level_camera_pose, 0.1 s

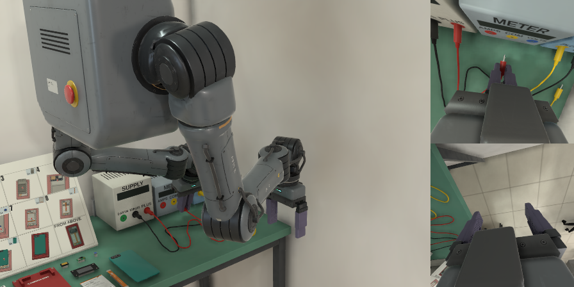R 163 650 1270, 0 100 0, 60 0 -80, 94. L -127 711 1545, -22 93 30, 80 -1 60, 12. Base. Camera 764, -1 31 95, 100 4 0
R541663567500600500560500420094 L468678636478593530580499560012 B500500500

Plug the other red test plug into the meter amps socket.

R541663568500600500560500420094 L462678636478593530580500560000
